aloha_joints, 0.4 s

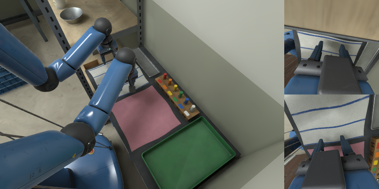R joints -46 27 73 9 -93 -51, 433 199 49, -3 19 -98, 99 14 0, 56. L joints 25 2 108 -9 -107 70, 403 403 47, -2 15 -99, 99 14 0, 56. Torso joints 691. Base. Camera 340 -272 695, 19 51 -84, 93 -37 -1
[0.437, 0.036, 1.884, -0.156, -1.870, 1.230, 0.59, -0.801, 0.469, 1.281, 0.156, -1.626, -0.891, 0.60, 0.691, 0.000, 0.000, 0.000]

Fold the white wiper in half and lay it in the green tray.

[0.435, 0.030, 1.849, -0.153, -1.833, 1.241, 0.59, -0.799, 0.466, 1.243, 0.158, -1.587, -0.907, 0.60, 0.691, 0.000, 0.000, 0.000]
